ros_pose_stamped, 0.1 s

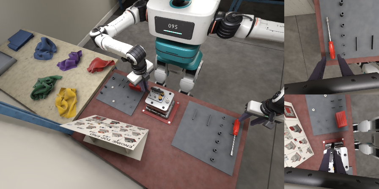R 433 -40 239, -1 -1 -100, -96 29 0, 13. L 342 507 122, 0 0 -100, 5 -100 0, 44. Base. Camera 724 209 866, -35 -34 -88, -47 87 -15
right_pose: {position: {x: 0.4326, y: -0.0403, z: 0.2385}, orientation: {x: 0.594, y: -0.804, z: 0.002, w: 0.004}}
right_gripper: {position: 0.0134}
left_pose: {position: {x: 0.3419, y: 0.5067, z: 0.1223}, orientation: {x: -1.000, y: -0.026, z: -0.001, w: 0.000}}
left_gripper: {position: 0.0439}
base: {forward: 0.0000, left: 0.0000, turn_left: 0.000}

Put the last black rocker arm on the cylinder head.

right_pose: {position: {x: 0.4315, y: 0.0012, z: 0.2505}, orientation: {x: 0.688, y: -0.726, z: -0.001, w: 0.001}}
right_gripper: {position: 0.0000}
left_pose: {position: {x: 0.3418, y: 0.5067, z: 0.1217}, orientation: {x: -1.000, y: -0.026, z: -0.001, w: -0.001}}
base: {forward: 0.0001, left: 0.0001, turn_left: 0.000}
